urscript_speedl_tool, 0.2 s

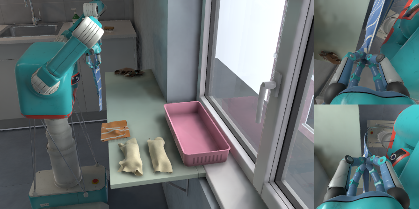R -326 517 1394, 0 100 -1, -82 1 57, 0, tips 0 -9 120, 7 0 119, 0 4 118, -6 0 119. L -355 476 1573, -1 100 0, -26 0 -97, 0, tips 0 3 121, 9 0 122, 0 -5 123, -6 0 124. Base. Camera 768, 0 47 88, 100 1 0

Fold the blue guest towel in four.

speedl(in_tool([0.000, 0.001, 0.027, 0.00, 0.00, 0.00]), a=5) # right
rq_move(255) # right
set_thumb([0.000, 0.000, 0.000]) # right
set_index([0.000, 0.000, 0.000]) # right
set_middle([0.000, 0.000, 0.000]) # right
set_ring([0.000, 0.000, 0.000]) # right
speedl(in_tool([0.004, -0.001, 0.027, 0.00, 0.00, 0.00]), a=5) # left
rq_move(255) # left
set_thumb([0.000, 0.000, 0.000]) # left
set_index([0.000, 0.000, 0.000]) # left
set_middle([0.000, 0.000, 0.000]) # left
set_ring([0.000, 0.000, 0.000]) # left
set_base([0.000, 0.000, 0.00])
